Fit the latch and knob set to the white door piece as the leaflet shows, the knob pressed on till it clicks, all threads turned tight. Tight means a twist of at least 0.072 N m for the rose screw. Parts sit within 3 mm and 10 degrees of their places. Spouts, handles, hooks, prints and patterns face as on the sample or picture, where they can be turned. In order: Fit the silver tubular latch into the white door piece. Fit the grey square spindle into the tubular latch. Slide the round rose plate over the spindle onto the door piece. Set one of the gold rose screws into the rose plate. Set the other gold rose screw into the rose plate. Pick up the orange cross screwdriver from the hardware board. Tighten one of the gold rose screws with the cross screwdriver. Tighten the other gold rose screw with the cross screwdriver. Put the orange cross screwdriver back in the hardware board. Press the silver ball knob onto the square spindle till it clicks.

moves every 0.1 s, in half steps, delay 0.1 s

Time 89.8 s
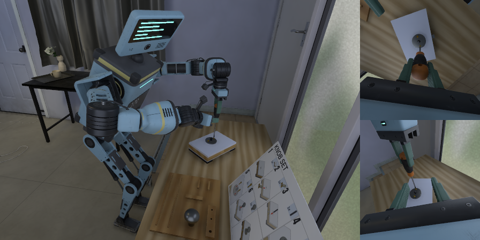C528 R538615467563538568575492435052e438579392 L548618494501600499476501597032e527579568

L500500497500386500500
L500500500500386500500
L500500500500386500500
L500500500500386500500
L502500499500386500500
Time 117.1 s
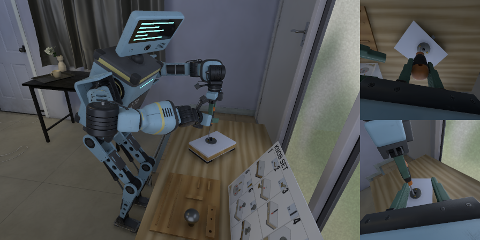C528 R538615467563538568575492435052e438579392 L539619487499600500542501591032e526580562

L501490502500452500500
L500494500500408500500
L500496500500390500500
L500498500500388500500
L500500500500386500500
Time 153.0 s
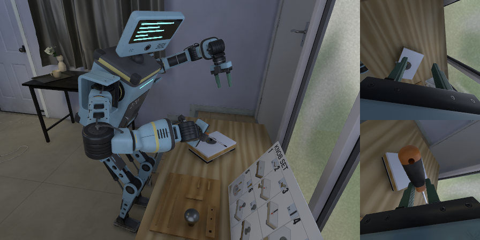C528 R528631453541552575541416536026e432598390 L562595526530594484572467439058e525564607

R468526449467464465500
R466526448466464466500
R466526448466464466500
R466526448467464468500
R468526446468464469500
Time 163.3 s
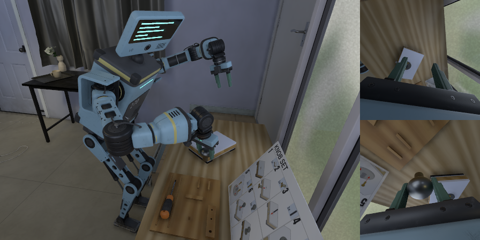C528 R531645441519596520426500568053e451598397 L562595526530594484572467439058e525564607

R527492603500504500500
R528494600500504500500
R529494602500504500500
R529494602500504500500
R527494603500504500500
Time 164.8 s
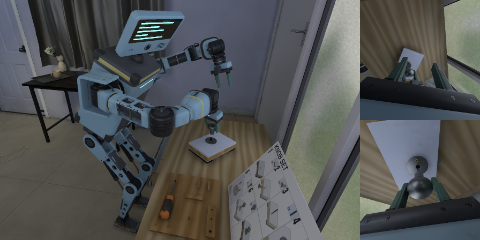C528 R546645491520596519432500573053e481598426 L562595526530594484572467439058e525564607

R498526497
R499520498
R497516500
R499516498
R500510500
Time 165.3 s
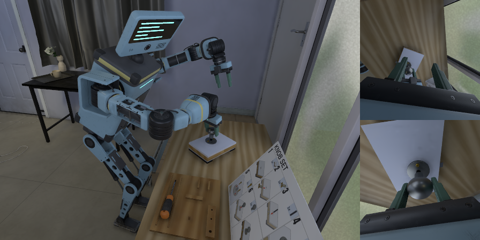C528 R545651491520596519431500573053e481601425 L562595526530594484572467439058e525564607

hold
hold
hold
R500508500
R500516500
R500520500
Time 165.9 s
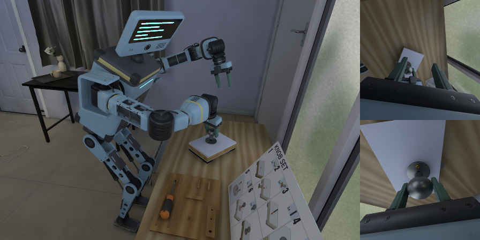C528 R545653491520596519431500573053e480603425 L561595526530594484572467439058e525564607

R500518500
R500518500
R499526498
R499534498
R499540498
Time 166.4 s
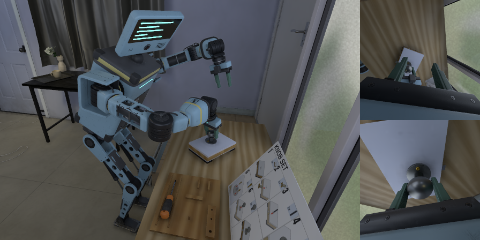C528 R546655491522596520431500573053e480604425 L561595526530594484572467439058e525564607

R499540498
hold
hold
R499528498
R499518498
R499506498
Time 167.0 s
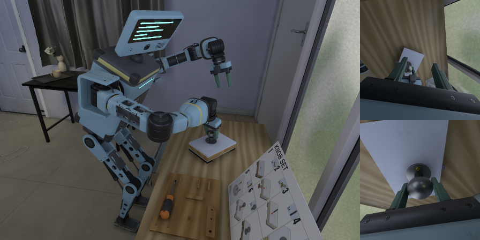C528 R546655491522595520431500573053e480604425 L561595526530594484572467439058e525564607

R499496498
R499492498
hold
hold
R500498500500500500500
hold
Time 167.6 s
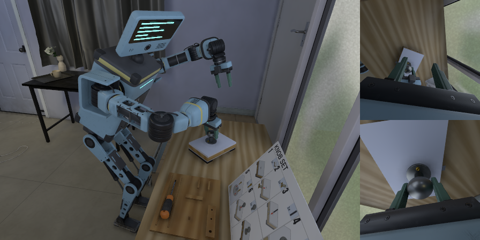C528 R545655491521596519431500573053e480603426 L561595526530594484572467439058e525564607

hold
hold
R500500500
hold
hold
hold
R500500500500500500519
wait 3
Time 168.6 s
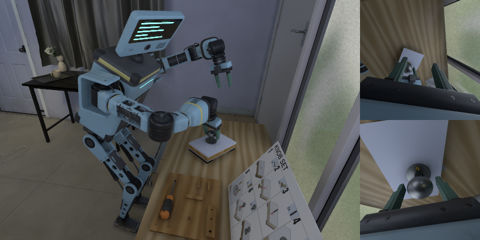C528 R545655491521596519431500573072e480603426 L561595526530594484572467439058e525564607

R499496498
R498476497
R493450495
R488426491
R485410484
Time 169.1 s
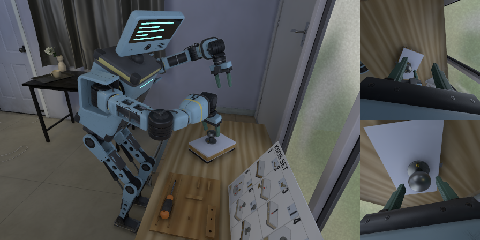C528 R544644490521596519431501573072e480598424 L562595526530594484572467439058e525564607

R484406482
R482412484
R485430487
R490452490
R496476495
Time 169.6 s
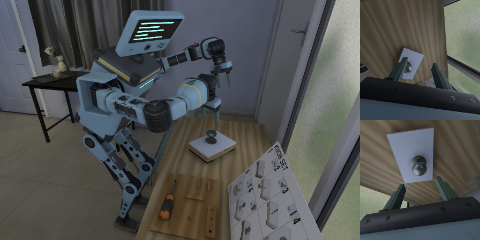C528 R540624486521596519431500573072e478589420 L561595526530594484572467439058e525564607

hold
R500500500
hold
hold
hold
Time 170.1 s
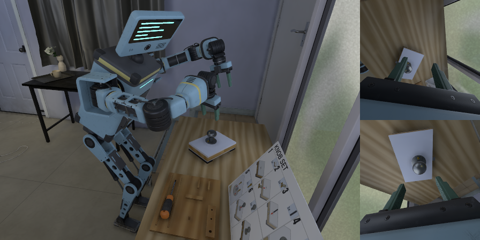C528 R540622486521596519431500573072e478588420 L561595526530594484572467439058e525564607

hold
hold
hold
hold
hold
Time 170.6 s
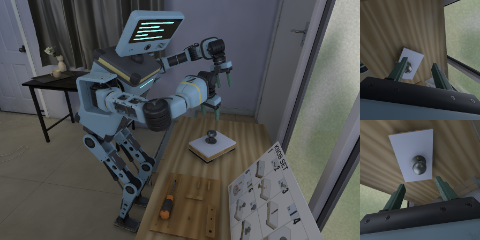C528 R540622486521596519431500573072e478588420 L562595526530594484572467439058e525564607

done
